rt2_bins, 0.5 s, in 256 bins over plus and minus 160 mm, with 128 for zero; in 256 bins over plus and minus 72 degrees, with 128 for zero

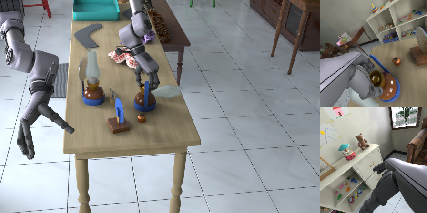R 521 -188 266, 70 36 -62, 32 -93 -17, 96, tips 15 -12 123, 26 105 124, 5 106 125, -16 106 122, -40 102 103. L 65 267 100, 1 0 -100, -89 -46 0, 44, tips 16 -16 124, 23 -75 125, 5 -75 125, -12 -42 56, -28 -40 51. Base. Camera 1334 -275 889, -76 37 -54, 40 91 6

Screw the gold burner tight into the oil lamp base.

0 128 128 128 128 128 128 0 128 128 128 128 128 128 128 128 128 128 128 128 128 128 128 128 129 130 128 128 182 122 128 136 129 128 122 128 128 122 129 128 128 128 128 128 128 128 128 128
